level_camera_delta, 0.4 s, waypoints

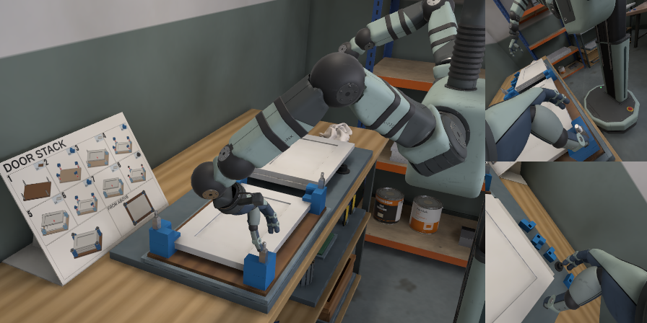R 259 494 1640, -1 100 0, -94 -1 35, 62, tips 12 2 105, 20 77 105, 5 77 105, -8 34 55. L 67 563 883, 36 92 -16, -43 1 -90, 62, tips 13 -2 104, 20 -76 105, 5 -76 105, -8 -33 55. Base. Camera 716, 1 41 91, 100 -3 0

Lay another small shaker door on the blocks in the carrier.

R499500500500500500499t500500500i500500500m500500500r500500500 L500490500500500499501t500500500i499499500m500500500r500500500 B500500501
